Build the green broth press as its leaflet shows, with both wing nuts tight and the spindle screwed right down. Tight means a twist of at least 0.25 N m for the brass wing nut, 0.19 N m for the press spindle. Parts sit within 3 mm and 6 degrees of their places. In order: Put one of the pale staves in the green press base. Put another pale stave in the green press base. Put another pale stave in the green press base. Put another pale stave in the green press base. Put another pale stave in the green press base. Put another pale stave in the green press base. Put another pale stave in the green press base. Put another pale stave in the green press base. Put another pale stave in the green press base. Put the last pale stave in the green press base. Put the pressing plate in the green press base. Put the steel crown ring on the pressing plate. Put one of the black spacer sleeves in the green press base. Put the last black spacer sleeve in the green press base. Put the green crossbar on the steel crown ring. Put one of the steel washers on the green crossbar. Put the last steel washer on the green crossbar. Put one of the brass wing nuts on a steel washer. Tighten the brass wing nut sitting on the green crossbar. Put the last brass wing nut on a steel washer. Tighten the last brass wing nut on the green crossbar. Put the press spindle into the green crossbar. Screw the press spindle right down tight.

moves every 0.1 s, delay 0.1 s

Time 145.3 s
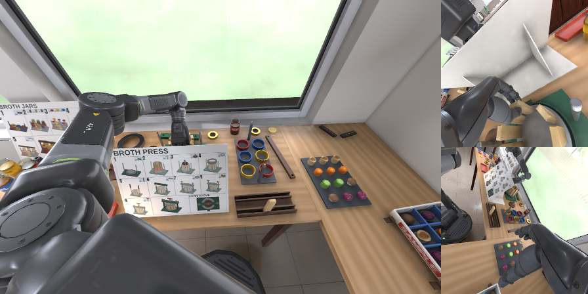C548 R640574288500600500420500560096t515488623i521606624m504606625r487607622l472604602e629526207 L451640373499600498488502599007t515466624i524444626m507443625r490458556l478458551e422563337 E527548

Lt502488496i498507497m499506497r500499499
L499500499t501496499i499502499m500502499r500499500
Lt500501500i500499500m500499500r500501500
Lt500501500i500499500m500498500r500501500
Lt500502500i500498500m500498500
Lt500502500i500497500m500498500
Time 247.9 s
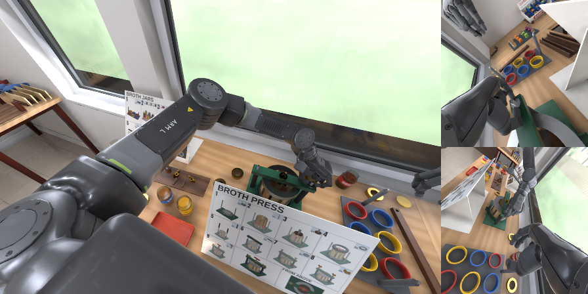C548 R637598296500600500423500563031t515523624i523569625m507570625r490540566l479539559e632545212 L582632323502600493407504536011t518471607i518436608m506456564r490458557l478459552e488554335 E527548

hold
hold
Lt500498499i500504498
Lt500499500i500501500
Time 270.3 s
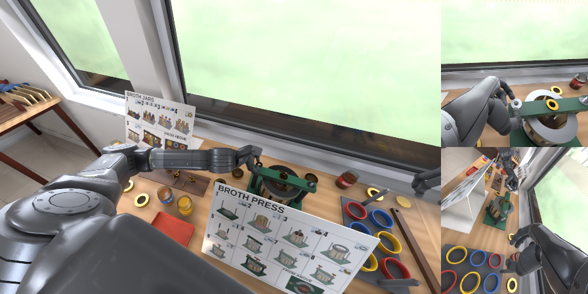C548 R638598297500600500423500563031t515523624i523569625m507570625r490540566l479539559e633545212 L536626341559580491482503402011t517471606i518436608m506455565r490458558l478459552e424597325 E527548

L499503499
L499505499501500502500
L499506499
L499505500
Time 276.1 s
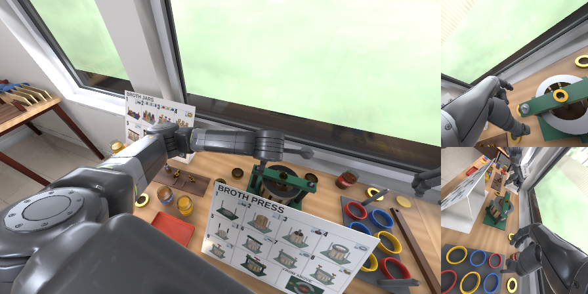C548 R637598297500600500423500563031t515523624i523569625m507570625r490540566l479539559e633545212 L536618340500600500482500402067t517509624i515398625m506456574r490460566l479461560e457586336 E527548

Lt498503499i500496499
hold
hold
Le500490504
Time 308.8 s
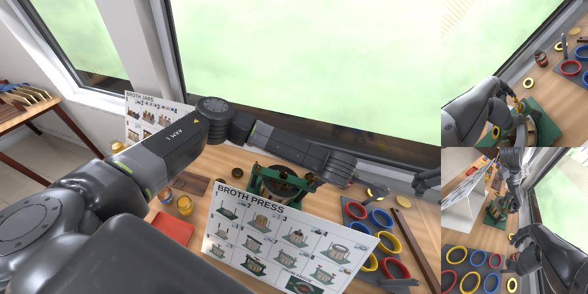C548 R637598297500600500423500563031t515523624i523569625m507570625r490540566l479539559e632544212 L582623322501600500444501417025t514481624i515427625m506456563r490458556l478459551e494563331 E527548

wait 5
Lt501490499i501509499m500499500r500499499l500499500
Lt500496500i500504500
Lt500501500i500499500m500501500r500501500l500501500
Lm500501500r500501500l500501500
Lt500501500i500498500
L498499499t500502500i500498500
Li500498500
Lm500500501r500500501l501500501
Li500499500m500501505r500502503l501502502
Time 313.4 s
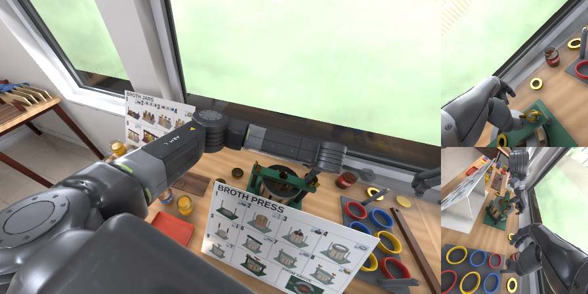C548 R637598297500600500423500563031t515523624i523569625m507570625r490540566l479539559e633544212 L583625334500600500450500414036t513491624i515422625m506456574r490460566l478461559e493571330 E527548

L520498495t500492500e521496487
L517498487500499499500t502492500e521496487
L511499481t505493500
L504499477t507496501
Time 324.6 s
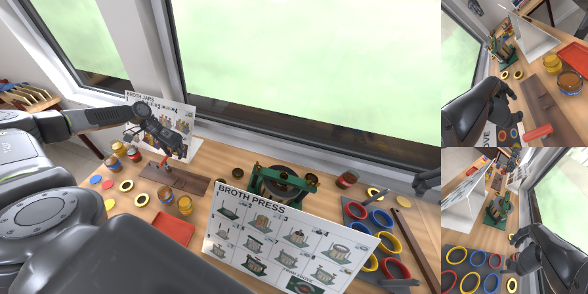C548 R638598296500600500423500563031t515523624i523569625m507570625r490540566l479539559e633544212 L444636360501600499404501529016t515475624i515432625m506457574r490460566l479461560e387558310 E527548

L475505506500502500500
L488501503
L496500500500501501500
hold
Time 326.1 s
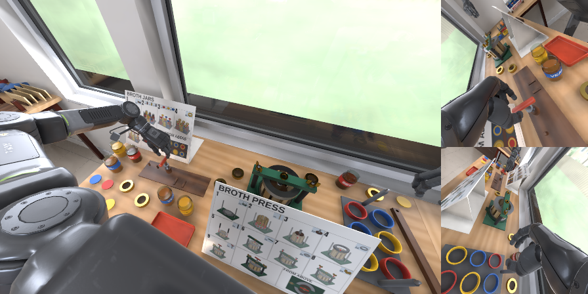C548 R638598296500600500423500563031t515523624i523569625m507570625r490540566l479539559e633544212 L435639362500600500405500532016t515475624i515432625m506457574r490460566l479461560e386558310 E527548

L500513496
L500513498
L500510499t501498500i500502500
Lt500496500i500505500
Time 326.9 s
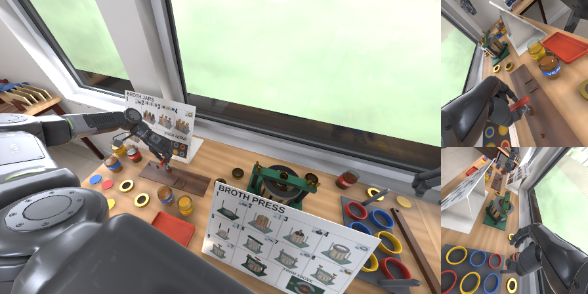C548 R638598296500600500423500563031t515523624i523569625m507570625r490540566l479539559e633544212 L435644361500600500405500532007t515470624i515438626m506457574r490460566l479461560e387560311 E527548

Lt500496500i501505500
Lt500501500i500502500
Lt501496499i501505498r500500499l500500499
Lt501490497i501510496m500500497r500500497l500500497
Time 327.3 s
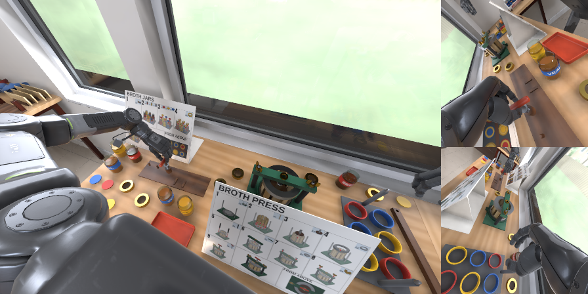C548 R638598296500600500423500563031t515523624i523569625m507570625r490540566l479539559e633544212 L435644361500600500405500532005t515469624i516441626m506457574r490460566l479461560e387560311 E527548

Lt501486496i502512496
L500496500m500500497r500500497l501500497
L500492500m500500497r500500497
L500486500m500500497r500500497l501499498
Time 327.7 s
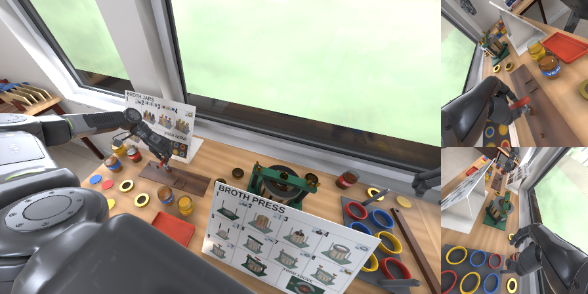C548 R638598296500600500423500563031t515523624i523569625m507570625r490540566l479539559e633544212 L435643361500600500405500532003t515467624i516442625m506457570r490460562l479461556e387559311 E527548

L500479499m500500497r500500497l500500498
L501468499
L505459498500499500500m500500497r500499497l500500498
L520457496500496500500
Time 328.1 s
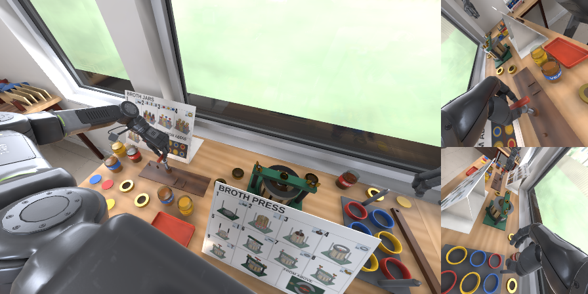C548 R638598296500600500423500563031t515523624i523569625m507570625r490540566l479539559e634544212 L435633361500600500405500531003t515467624i516442625m506456567r491460559l479460554e385556308 E527548

L538459492500493500500m500500497l500499498
L552462490500491500500m500500497r499499498
L558464489500490500500
L560467489500489500500
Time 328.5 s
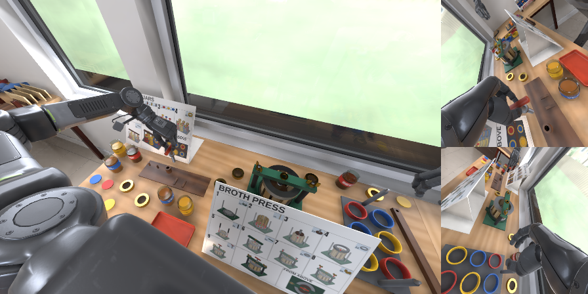C548 R638598297500600500423500563031t515523624i523569625m507570625r490540566l479539559e633544212 L453618358500600500402500521003t515467624i516442625m506456563r490459557l479459552e384555307 E527548

L561468488500489500500t502488496m500499499r500498499l500499499e510499516
L561471486500489500500e515497521
L563474485500489499500e520499524
L563480484500489499500e524502527
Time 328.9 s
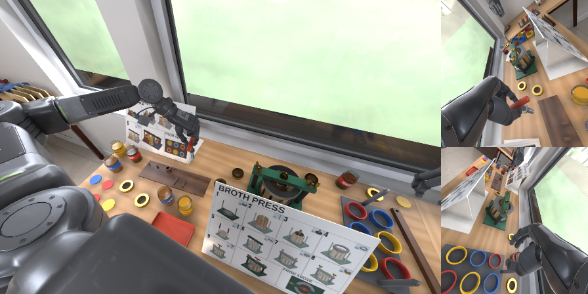C548 R638598297500600500423500563031t515523624i524569625m507570625r490540566l479539559e633544212 L477607353499600500400499506004t515467624i516442625m506455563r490457556l478458551e390554315 E527548

L564483483500489499500e529502530
L564484482500489500500e535498533
L565485481500489500500
L565486481500489499500
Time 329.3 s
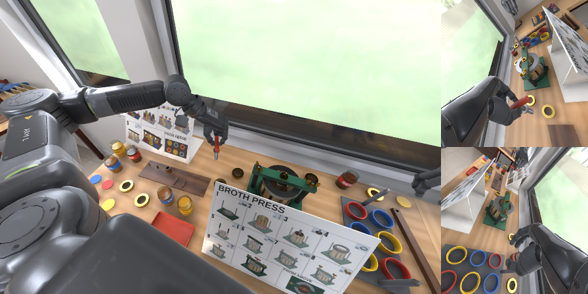C548 R638598296500600500423500563031t515523624i523569625m507570625r490540566l479539559e633544212 L502600347499600500400499492004t515467624i516441625m506455563r490457556l478458551e404554328 E527548

L566486481500489499500
L565488482500489499500
L564490482500489500500
L564495481500489499500
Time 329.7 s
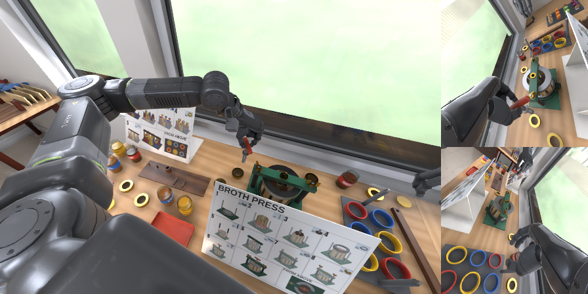C548 R638598296500600500423500563031t515523624i523569625m507570625r490540566l479539559e633544212 L529596340499600500403499477004t515467624i516441625m506455563r490457556l478458551e427552340 E527548

L564500481500489499500e570496514
L563506482500489499500e570498508
L559510483501489500500
L541515488501492500500
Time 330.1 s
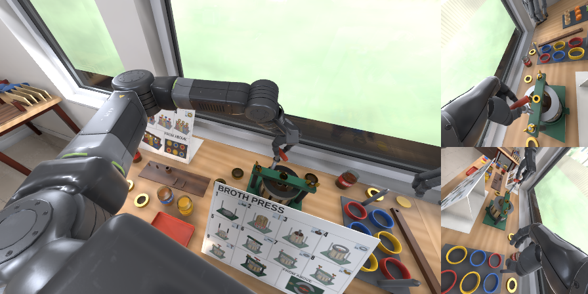C548 R638598296500600500423500563031t515523624i523569625m507570625r490540566l479539559e633544212 L554599333499600500407499463004t515467624i516441625m506455563r490457556l478458551e454552343 E527548

L521515493
L505511499500498499500
hold
hold
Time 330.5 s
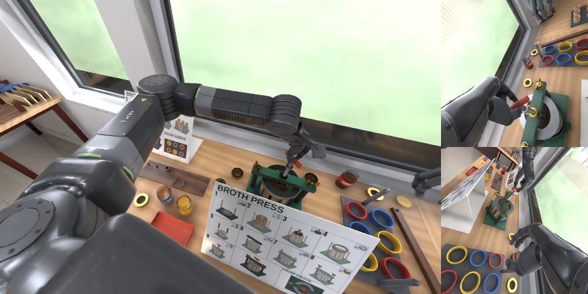C548 R637598296500600500423500563031t515523624i523569625m507570625r490540566l479539559e632544212 L560603331500600500409500460004t515467624i516441625m506455563r490457556l478458551e460555343 E527548

hold
hold
hold
hold
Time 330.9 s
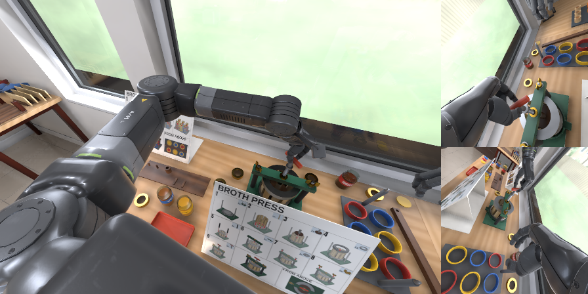C548 R637598296500600500423500563031t515523624i523569625m507570625r490540566l479539559e632544212 L560603331500600500409500459004t515467624i516441625m506455563r490457556l478458551e460555343 E527548

L496498500
hold
hold
hold
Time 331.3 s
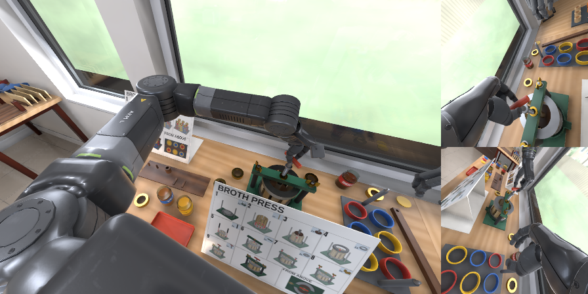C548 R637598296500600500423500563031t515523624i523569625m507570625r490540566l479539559e633544212 L559603331500600500409500459004t515467624i516441625m506455563r490457556l478458551e460555343 E527548

hold
L499499499
L498500499501500498500
L498502499501500497500
L497503499501500496500
L498504499501500497500
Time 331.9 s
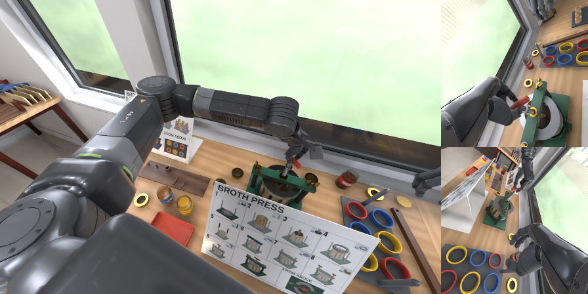C548 R637598296500600500423500563031t515523624i523569625m507570625r490540566l479539559e633544212 L559604331502600501409502459004t515467624i516441625m506455563r490457556l478458551e459556343 E527548

L498504499
L499504500
L499503500
L499502500
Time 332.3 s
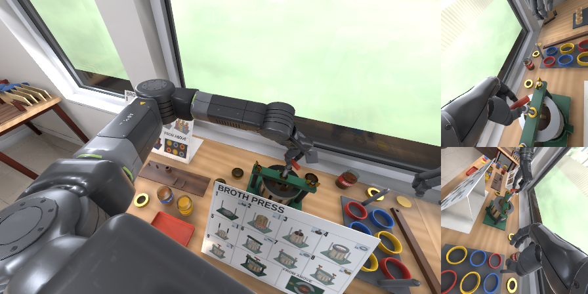C548 R637598296500600500423500563031t515523624i523569625m507570625r490540566l479539559e633544212 L559606331504600502409505459004t516467624i516442625m506455563r490457556l478458551e458558343 E527548

L498498500
hold
hold
hold
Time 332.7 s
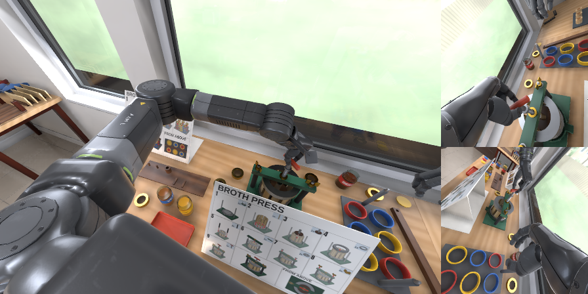C548 R637598296500600500423500563031t515523624i523569625m507570625r490540566l479539559e633544212 L559606331504600502409505459004t516467624i516442625m506455563r490457556l478458551e458558343 E527548

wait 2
L499499500t500491498i501509497
Lt500497499i500503499
Lt500501500i500499500
Lt500501500i500498500
Lt500501500i500498500
L498499499t500502500i500498500
Li500498500
Li500498500m500500501
L498499500t500502500i499496500m500500502r500501502l500501501
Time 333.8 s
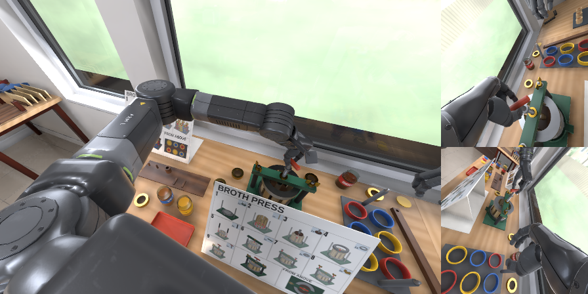C548 R637598296500600500423500563031t515523624i523569625m507570625r490540566l479539559e633544212 L559606331504600502409505459009t516471624i516438626m506455563r490457556l478458551e458558343 E527548

L496500502t500507500i499491500m500501507r500502506l501502505
L495500505500500501500t500513500i500487500m500501505r500502505l500501504
L495501512t500516500i500484500m500502505r500503504l500501503
L498501519499500502500t500516500i500485500m500500506r500502503l500500502
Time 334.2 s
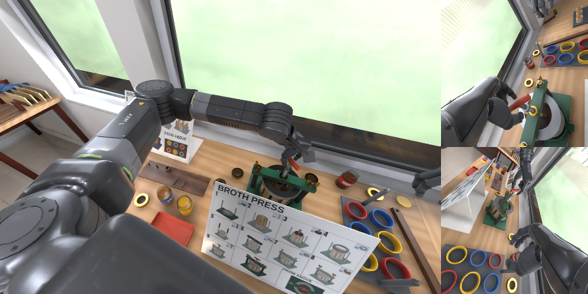C548 R637598296500600500423500563031t515523624i523569625m507570625r490540566l479539559e633544212 L558606334503600502409504459028t515483624i515424626m506457569r490460561l478460555e457558343 E527548

L508501521t500510500r500501503
L518501518499501501500l501500502
L526501510500501501500i500498500r500500502
L529501501500500501500r500499501l500500502
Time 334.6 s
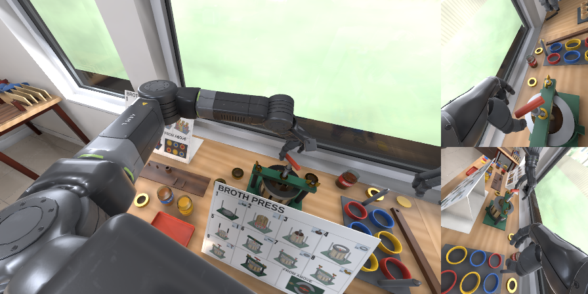C548 R638598296500600500423500563031t515523624i523569625m507570625r490540566l479539559e633544212 L564607341501600500408501460045t515495624i515414626m506456574r490461564l479461558e463558343 E527548

L527500491500500501500r500499501l500500502
L522500482t503496501r500499501e527499494
L514500474e517497496
L504500471t506498501
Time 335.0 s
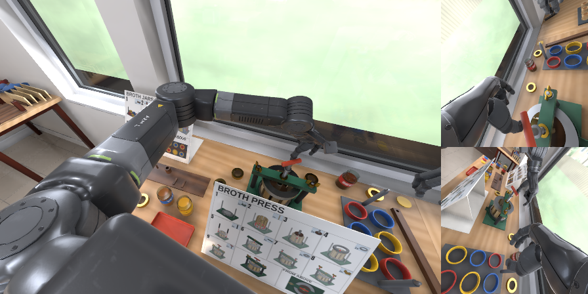C548 R637598296500600500423500563031t515523624i523569625m507570625r490540566l479539559e632544211 L573608336500600500408500460042t511491624i515414626m506456574r490460566l478461559e472558340 E527548

L493501473t507500500
L484501479
L477501489500500500500t504504500
L474501498t502505500
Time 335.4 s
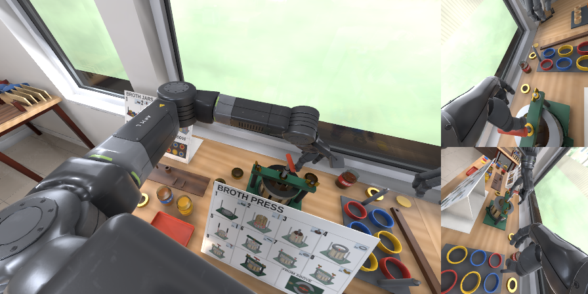C548 R637598296500600500423500563031t515523624i523569625m507570625r490540566l479539559e632544212 L569609328500600500408500460039t518489625i515414626m506456574r490460566l479461559e470558342 E527548

L475502509t500505500
L478502516500501500500t498505499
L486501522t497505499
L494501526t496504499
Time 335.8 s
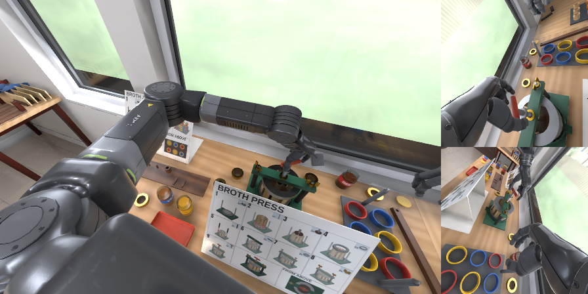C548 R637598297500600500423500563031t515523624i523569625m507570625r490540566l479539559e633544212 L561610333500600500408500461044t520494624i515414626m506456574r490460566l479461559e461559343 E527548

L506500526t495502500
L514500521t495500500e511497499
L522500512t495498500
L525501504t496496500
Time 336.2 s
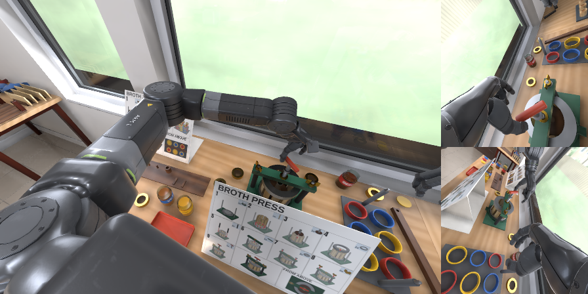C548 R637597296500600500423500563031t515523624i523569625m507570625r490540566l479539559e633544212 L566610342499600500408500461048t515498624i515414626m506456574r490460566l479461559e465558342 E527548

L525500493500501499500t498495500
L521500485t500494500
L513500477t502494501
L504501472t503494501
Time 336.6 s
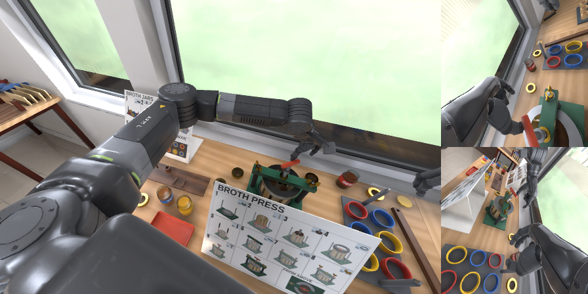C548 R637597296500600500423500563031t515523624i523569625m507570625r490540566l479539559e632544211 L575610337500600500407500462044t510493624i515414626m506456574r490460566l479461559e473559340 E527548

L494501472t505496501
L485501475t505499500
L476501484500500500500t505502500e484498504
L472502493
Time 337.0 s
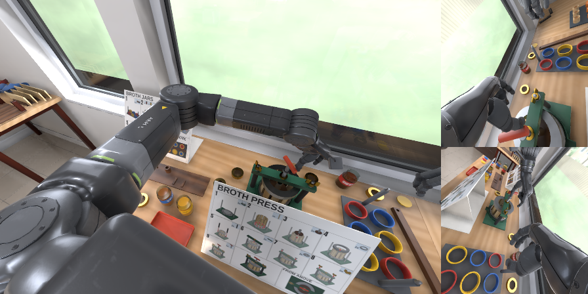C548 R637597296500600500423500563031t515523624i523569625m507570625r490540566l479539559e632544212 L570611328500600500407500462037t515487624i515414626m506456574r490460566l479461559e470559341 E527548

L472501504t502505500
L475502513t500506500
L482501522500501500500t499506500
L491501525t497505500
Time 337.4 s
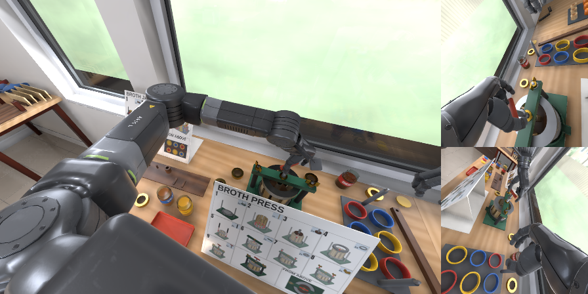C548 R637598297500600500423500563031t515523624i523569625m507570625r490540566l479539559e633544212 L562612332500600500407500463042t519492625i515414626m506456574r490460566l479461559e462560343 E527548

L502501526
L511500524t496502499
L520500516t496500499
L525500508t496498500
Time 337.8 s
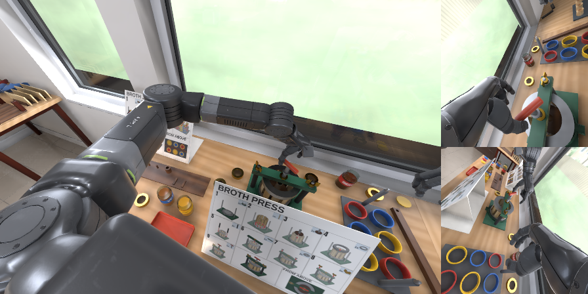C548 R638598296500600500423500563031t515523624i523569625m507570625r490540566l479539559e633544212 L565613341500600500407500463048t516498624i515414626m506456574r490460566l479460559e464560342 E527548

L526500497t498496500e526498495
L523500488t500495500
L516500480t502494501
L508500474500501500500t503494501
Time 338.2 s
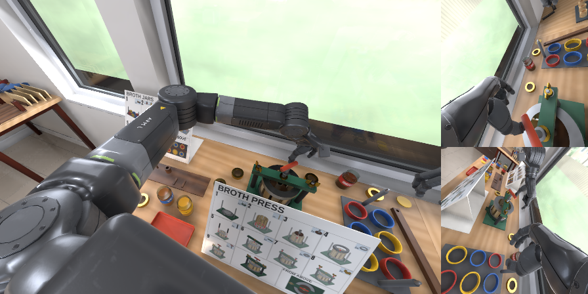C548 R637598296500600500423500563031t515523624i523569625m507570625r490540566l479539559e632544211 L574614338500600500407500463045t512495624i515414626m506456574r490460566l479460559e473560340 E527548

L497501472t505496501
L488502473t505498500
L479502481t505501500
L473501489
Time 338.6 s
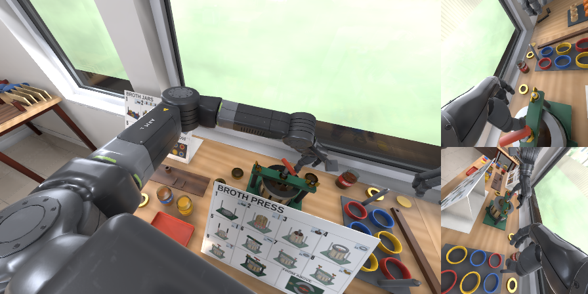C548 R637598296500600500423500563031t515523624i523569625m507570625r490540566l479539559e632544212 L571615328500600500407500464038t516488624i515414626m506456574r490460566l479460559e471561341 E527548

L471501500500500500500t502504500e477499505
L473502509t501505500e475497505
L480501519t499506500
L488501525t498505500
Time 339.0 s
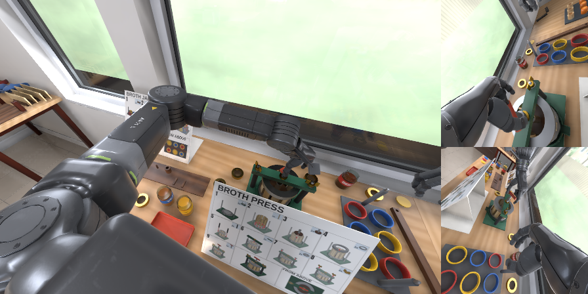C548 R637598297500600500423500563031t515523624i523569625m507570625r490540566l479539559e633544212 L562616331500600500407500464041t520491624i515414626m506456574r490460566l479461559e462561343 E527548

L498500527500501500500t497504500
L507501525
L517500519t497501500
L523500512t497499500
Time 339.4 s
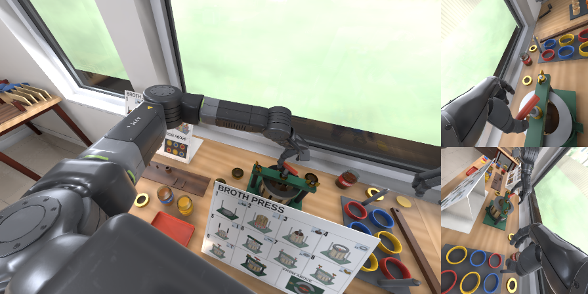C548 R637598296500600500423500563031t515523624i523569625m507570625r490540566l479539559e633544212 L565616341500600500406500465047t518497624i515414626m506456574r490460566l479461559e463561342 E527548

L525500501t497497500
L524501491t498495500
L519501482t500494500e521499495
L512500476t503494500
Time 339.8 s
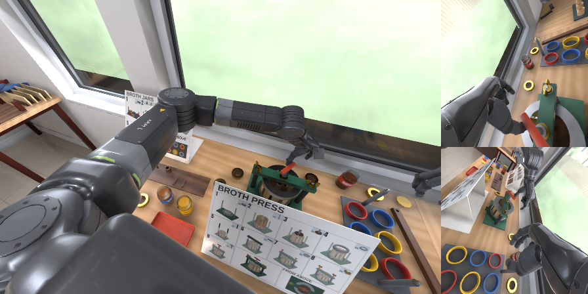C548 R637598296500600500423500563031t515523624i523569625m507570625r490540566l479539559e633544212 L574617339500600500406500465046t513495624i515414626m506456574r490460566l479460559e472562340 E527548

L502500472
L492501472500501499500t505497500
L482502477t505500500
L475501485500500500500t504502500
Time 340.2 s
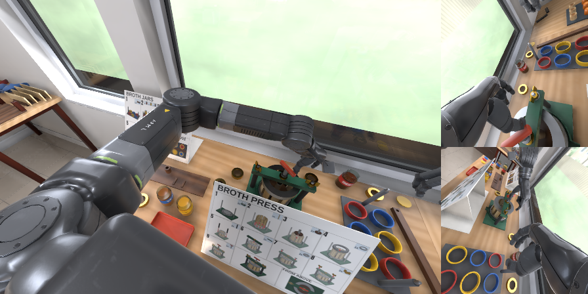C548 R637598296500600500423500563031t515523624i523569625m507570625r490540566l479539559e632544212 L572617329501600500406501466039t516489624i515414626m506456574r490460566l479460559e472562340 E527548

L472501496
L472502506t500504500
L478502516t499505500
L486501520500501500500
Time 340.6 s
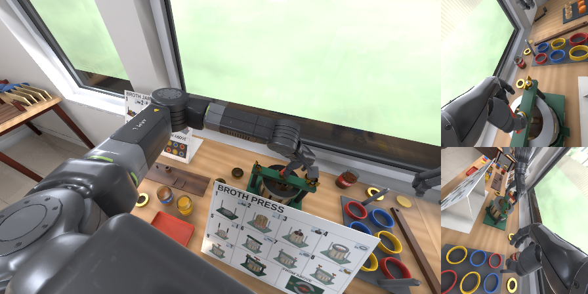C548 R637598297500600500423500563031t515523624i523569625m507570625r490540566l479539559e633544212 L563618330500600500406500466041t520491624i515414626m506456574r490460566l479460559e463563342 E527548

L493500516t498504500
Lt497503500
hold
L499498500t497500500
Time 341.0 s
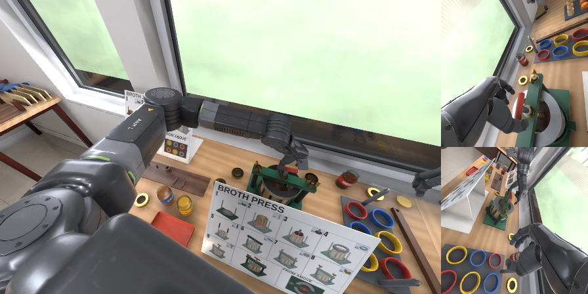C548 R637598296500600500423500563031t515523624i523569625m507570625r490540566l479539559e633544212 L561619334500600500406500466045t519495624i515414626m506456574r490460566l479460559e461563342 E527548

Lt497499500
Lt497499500
hold
Lt498498500
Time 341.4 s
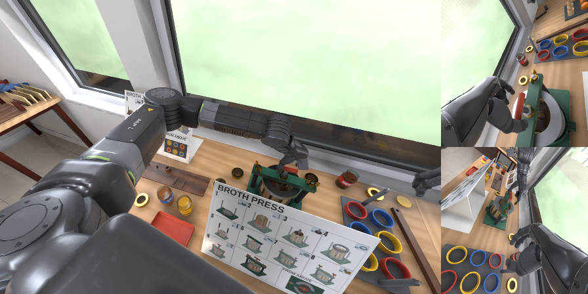C548 R637598296500600500423500563031t515523624i523569625m507570625r490540566l479539559e633544212 L562619334500600500406500466044t518494624i515414626m506456574r490460566l479461559e461563342 E527548

Lt498498500
Lt498499500
L498498498t497498500e502497500
L498497496t498488500i501511500m500500499r500500499l500500499e502496500
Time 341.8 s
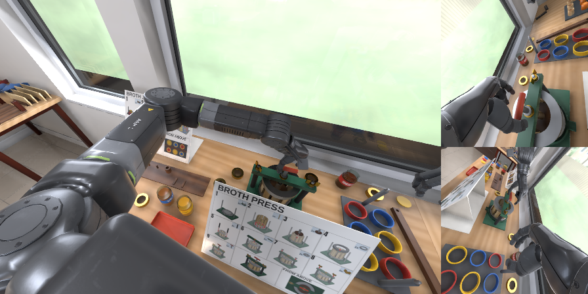C548 R637598296500600500423500563031t515523624i523569625m507570625r490540566l479539559e633544212 L561619334500600500406500466044t517494624i515414626m506456574r490460566l479460559e461562342 E527548

L497497495t499477498i501521498m500500497r500500497l500500497e502497500
L497498494t501466494i503532494l501500497e501499500
L497498495t500477496i502518496m500500497r500500497
L497497498t497504501i499490502m500500502r500500502l500500502
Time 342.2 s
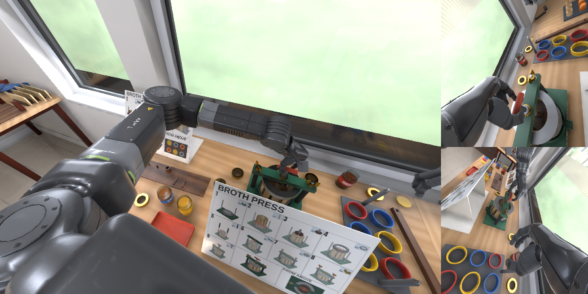C548 R637598296500600500423500563031t515523624i523569625m507570625r490540566l479539559e633544212 L561619332500600500406500466011t518474623i517440623m507456571r490460563l479460557e461562343 E527548

L498497499t496511501i497482503r500500502l500500502
L497497499t496508501i497487502
L495498498i499498500m500500502r500500502l500500501
L495498498t500498500
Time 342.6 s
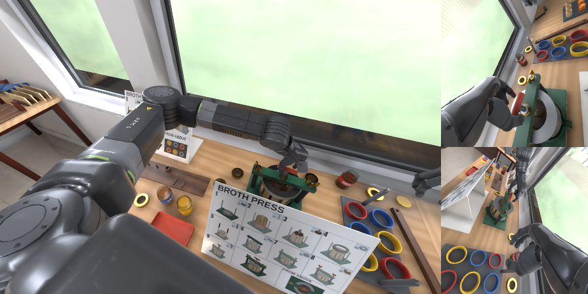C548 R637598296500600500423500563031t515523624i523569625m507570625r490540566l479539559e632544212 L560618332500600500406500466027t514483624i514424625m507456574r490460565l479461559e459562343 E527548

L496499498500505500500
L497500499500512500500t501498500i500501500
L498500500500518500500i500501500
L499499500500520500500
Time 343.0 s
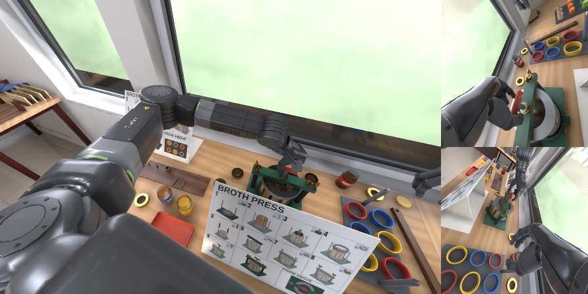C548 R637598296500600500423500563031t515523624i523569625m507570625r490540566l479539559e633544212 L559618331500600500402500479024t515480624i515426625m507457575r490460566l478461559e458561343 E527548

L499498499500521500500
L499498499500521500500
L499498500500520500500
L499499500500520500500
